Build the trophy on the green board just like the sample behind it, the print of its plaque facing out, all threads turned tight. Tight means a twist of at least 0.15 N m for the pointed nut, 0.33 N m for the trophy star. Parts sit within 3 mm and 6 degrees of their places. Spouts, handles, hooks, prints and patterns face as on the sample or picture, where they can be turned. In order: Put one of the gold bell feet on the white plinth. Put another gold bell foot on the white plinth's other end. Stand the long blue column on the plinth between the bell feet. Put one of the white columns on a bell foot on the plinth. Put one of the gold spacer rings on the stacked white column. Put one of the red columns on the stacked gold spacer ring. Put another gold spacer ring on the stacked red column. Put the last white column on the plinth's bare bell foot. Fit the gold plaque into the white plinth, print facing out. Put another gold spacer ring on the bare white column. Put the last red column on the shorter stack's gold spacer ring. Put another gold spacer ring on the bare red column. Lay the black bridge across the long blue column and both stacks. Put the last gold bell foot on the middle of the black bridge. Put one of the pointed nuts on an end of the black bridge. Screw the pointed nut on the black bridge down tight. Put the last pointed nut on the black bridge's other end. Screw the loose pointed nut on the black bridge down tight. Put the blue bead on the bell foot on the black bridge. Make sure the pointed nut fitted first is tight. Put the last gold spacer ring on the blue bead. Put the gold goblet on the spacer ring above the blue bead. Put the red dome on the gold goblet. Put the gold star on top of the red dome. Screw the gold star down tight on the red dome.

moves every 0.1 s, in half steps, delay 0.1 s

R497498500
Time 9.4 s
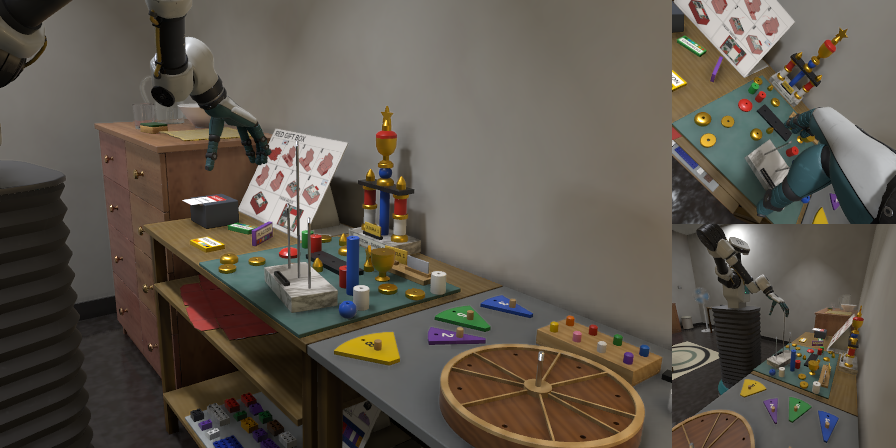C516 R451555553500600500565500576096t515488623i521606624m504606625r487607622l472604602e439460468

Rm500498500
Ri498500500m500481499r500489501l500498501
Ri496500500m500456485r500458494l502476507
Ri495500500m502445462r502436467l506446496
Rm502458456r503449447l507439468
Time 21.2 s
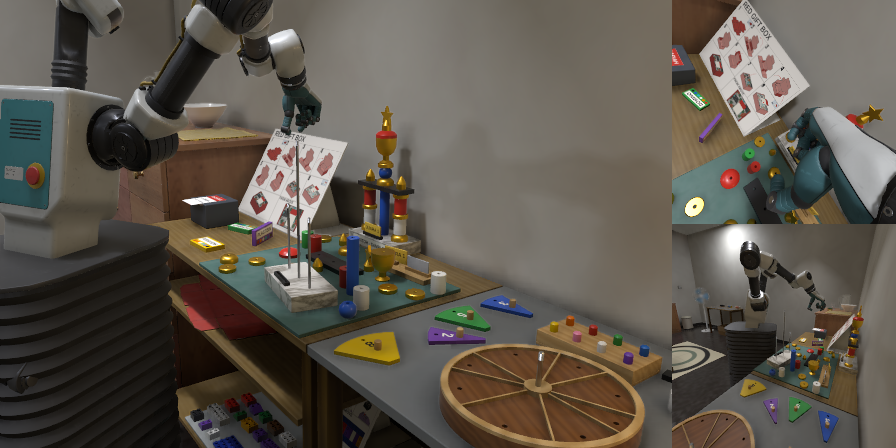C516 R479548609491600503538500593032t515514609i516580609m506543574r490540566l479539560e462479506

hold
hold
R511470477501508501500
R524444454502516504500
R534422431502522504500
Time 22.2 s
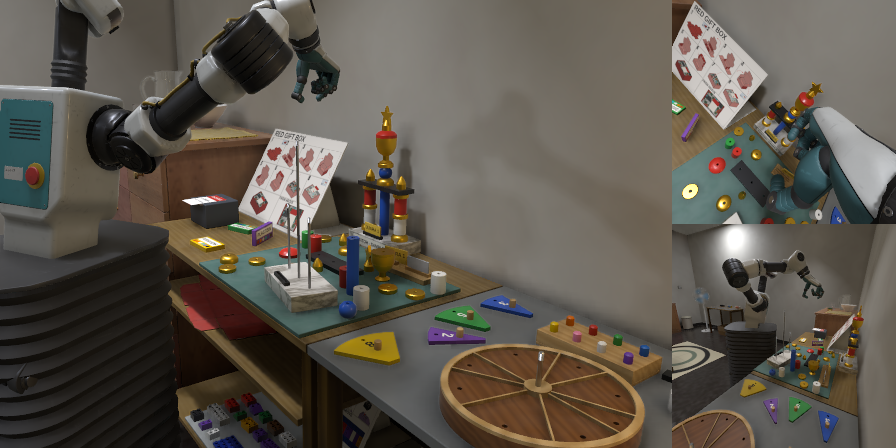C516 R491525586487599511560500580032t515514609i516580609m506543574r490540566l479539560e473507485

R542424408503526506500
R541426407503528506500
R542430405504528504500
R542430402506528505500
R539434402506528505500
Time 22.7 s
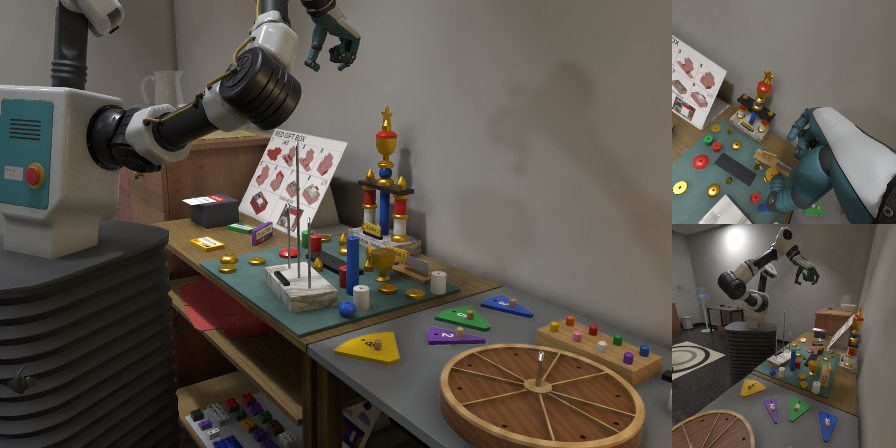C516 R502508564485597519577500564032t515514609i516580609m506543574r490540566l479539560e475516481

R539436400506528505500
R536440397506528505500
R537444395507528504500
R536448394507530504500
R535450393509530503500
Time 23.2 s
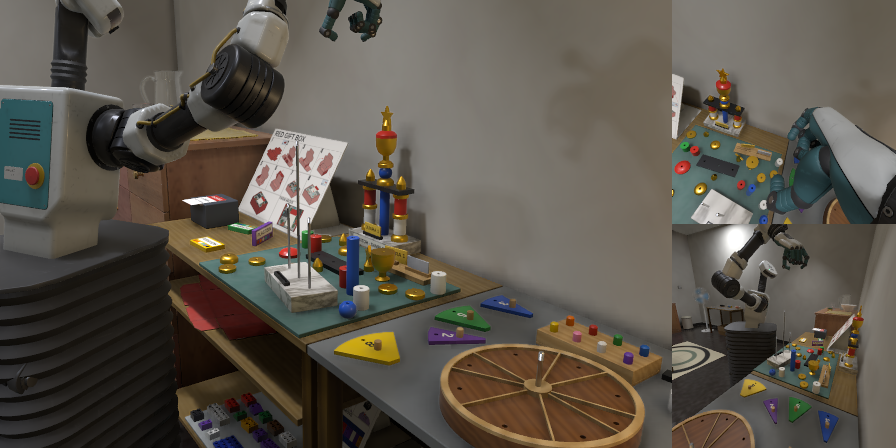C516 R512495539486595528590500544032t515514609i516580609m506543574r490540566l479539560e468513475

R532452393510530504500
R530456389510530504500
R527462389509530503500
R526466387510532501500
R524468386510532501500
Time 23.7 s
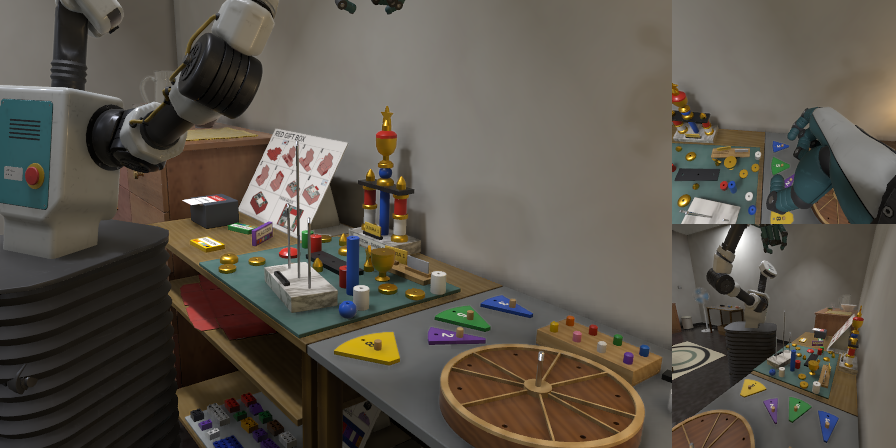C516 R520485512492591540598500520032t515514609i516580609m506543574r490540566l479539560e461510470

R521472383510534501500
R516476383510534501500
R513480384510534498500
R509486382510536498500
R504490381510538498500
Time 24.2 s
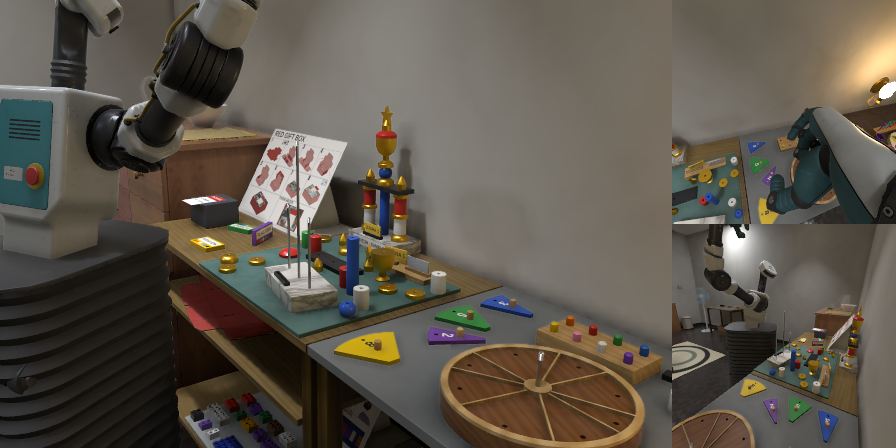C516 R525480483504587549600500491032t515514609i516580609m506543574r490540566l479539560e455506468

R497496383510540498500
R493500384510540495500
R486506386510540495500
R482512390508540497500
R475516395507542496500
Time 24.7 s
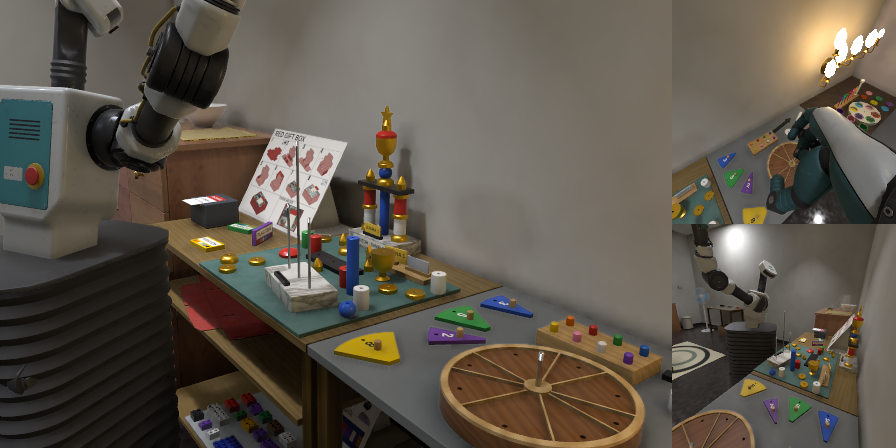C516 R524481454523582552591501459032t515514609i516580609m506543574r490540566l479539560e451507465

R471520399507542496500
R467524403505542494500
R464528406504542496500
R460530411504542496500
R457532414504540496500
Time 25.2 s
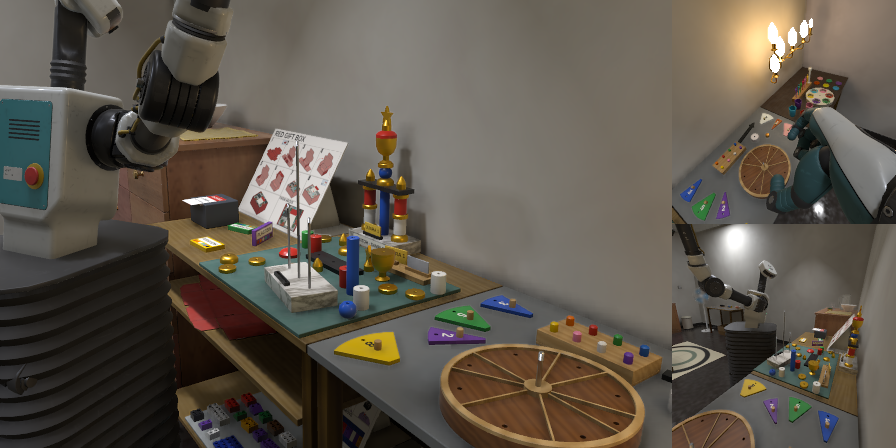C516 R517488428544578545571500429032t515514609i516580609m506543574r490540566l479539560e450517460

R455536417505540494500
R452538417504542493500
R451540418503542494500
R451540421501542496500
R451542424503540494500
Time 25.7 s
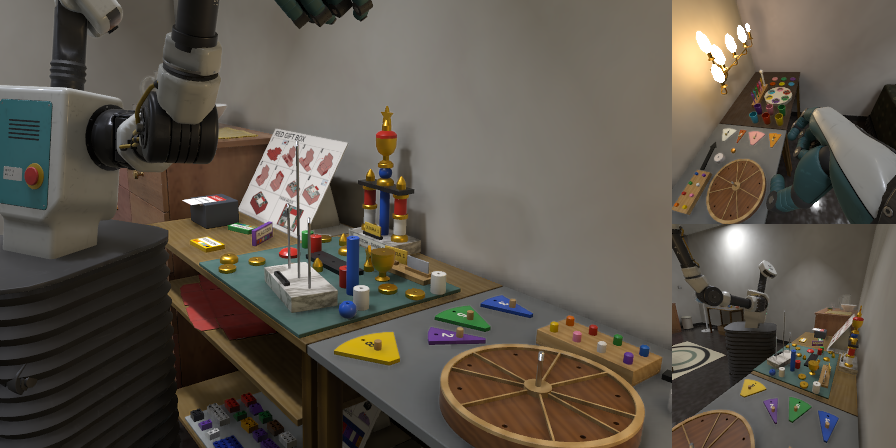C516 R506498406561574529542500409032t515514609i516580609m506543574r490540566l479539560e450529457

R449542425503542494500
R448544424501542493500
R447544425500542494500
R447546428500540494500
R448546430500542494500
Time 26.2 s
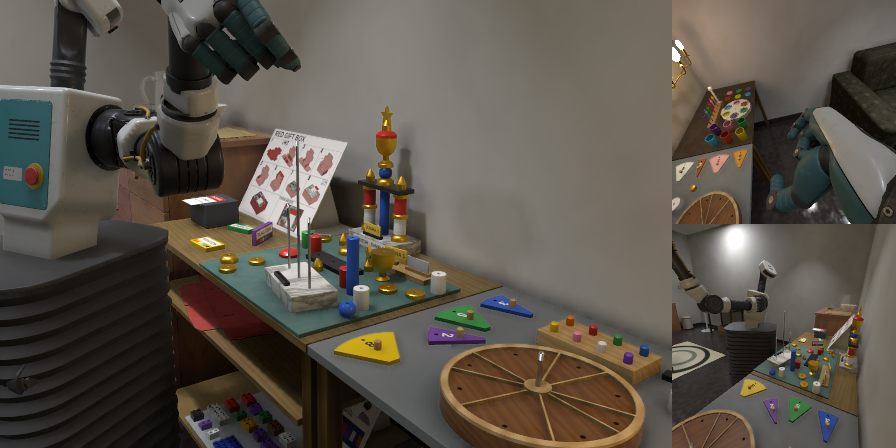C516 R494509386572569507509501400032t515514609i516580609m506543574r490540566l479539560e451539457

R447548431500542494500
R450544434500540494500
R466528457498526496500
hold
hold
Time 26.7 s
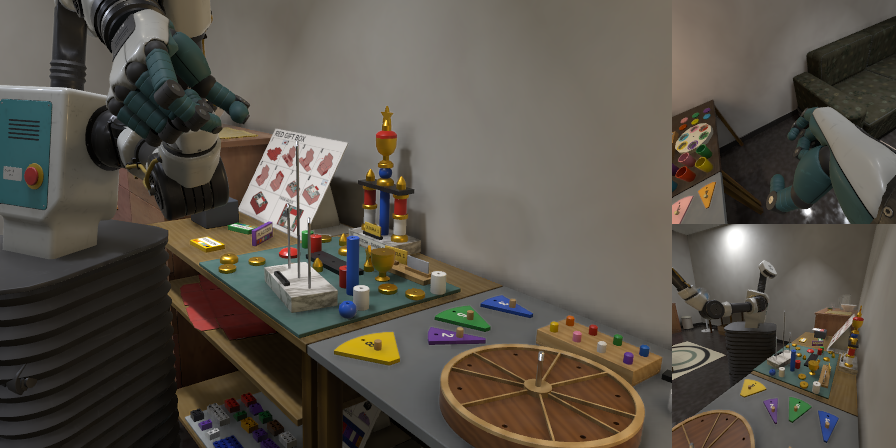C516 R484518372574566488483501401032t515514609i516580609m506543574r490540566l479539560e452545457

R499496504
hold
hold
hold
R500494506
hold
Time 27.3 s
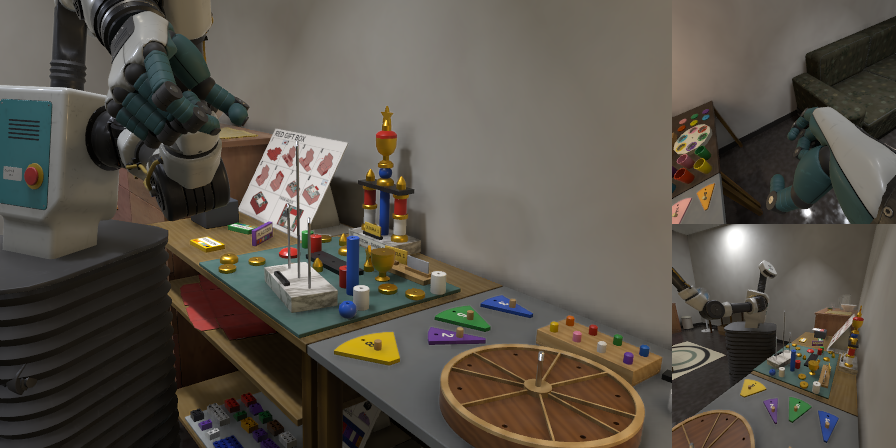C516 R484518372574567488483501401032t515514609i516580609m506543574r490540566l479539560e452546458

hold
hold
R478516477500516497500
R457536449498532496500
R445550430498542493500
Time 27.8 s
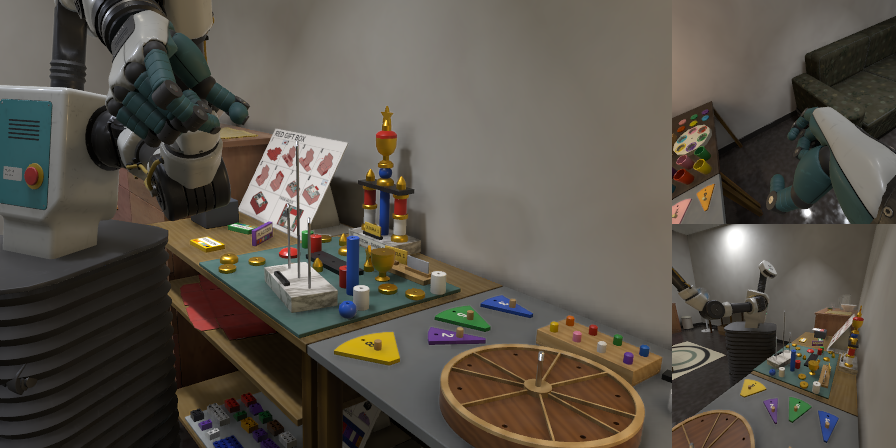C516 R482520370573566483477501403032t515514609i516580609m506543574r490540566l479539560e452547458

R445550430497542494500
R445550433497542494500
R447548434497542494500
R453544439496538496500
R460536449496532496500
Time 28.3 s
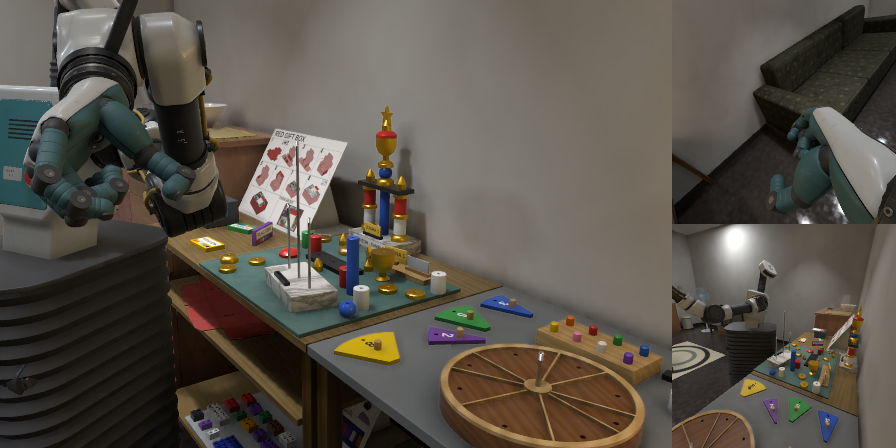C516 R469533351566562457445501416032t515514609i516580609m506543574r490540566l479539560e450552457

R473522470497520497500
hold
hold
hold
hold
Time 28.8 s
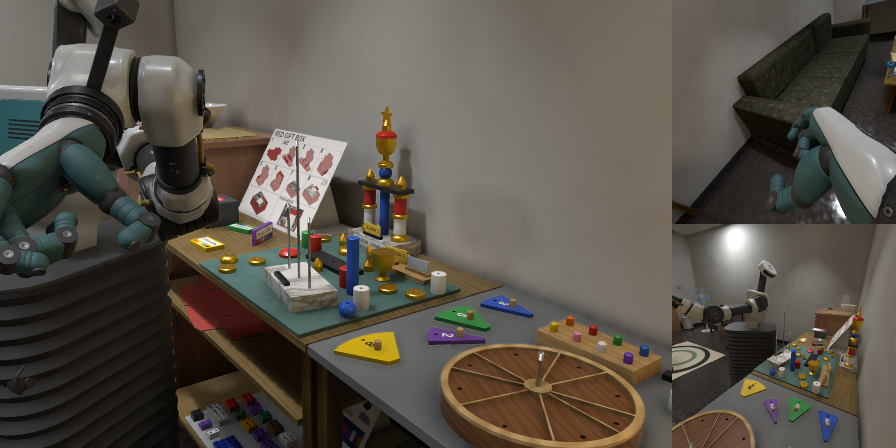C516 R465537345561560449436501423032t515514609i516580609m506543574r490540566l479539560e449552457

hold
B500501501
B503505508
B509513521
B515522537
B520531550
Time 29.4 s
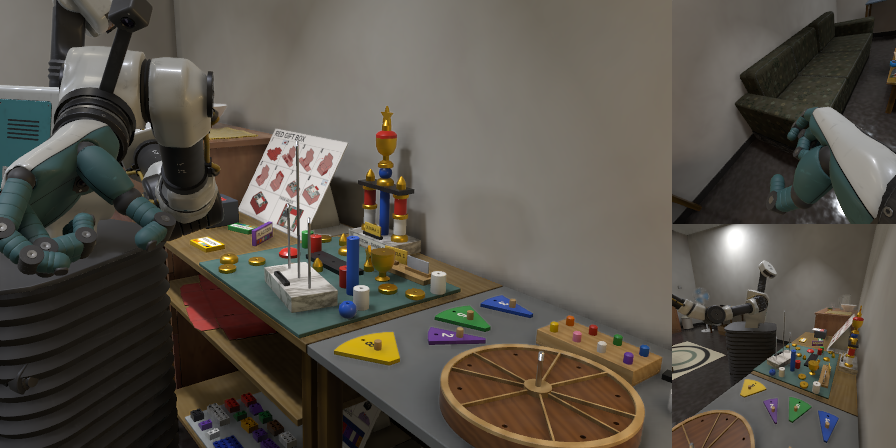C516 R470538351563561452439501421032t515514609i516580609m506543574r490540566l479539560e451552467

B524538561
B526544569
B527546572
B527545572
B526543569
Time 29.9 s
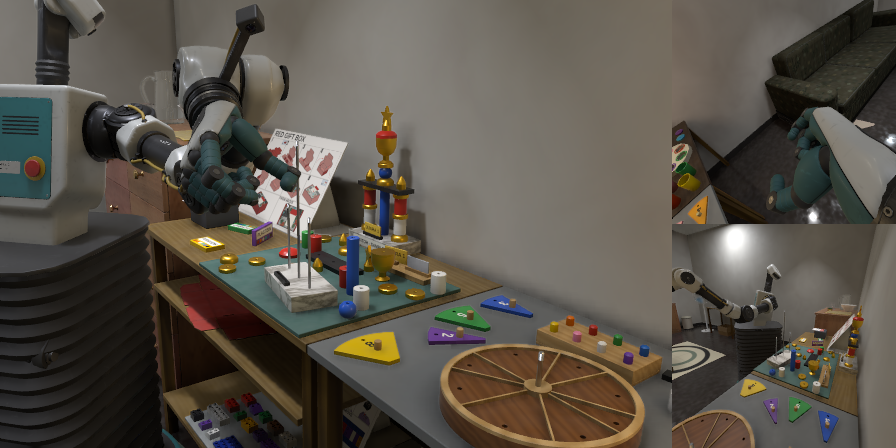C516 R495537403573560468459501409032t515514609i516580609m506543574r490540566l479539560e449552510

B523538562
B519532551
B514523538
B509514523
R503500497500500500500 B505505511
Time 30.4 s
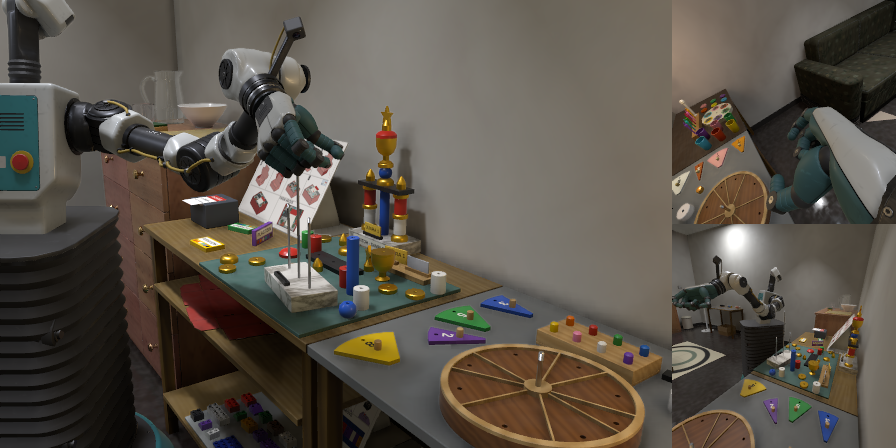C516 R506537446578560482478500403032t515514609i516580609m506543574r490540566l479539560e441552539

R503500497 B507504512
B515508523
B525514539
B533520553
B540525564
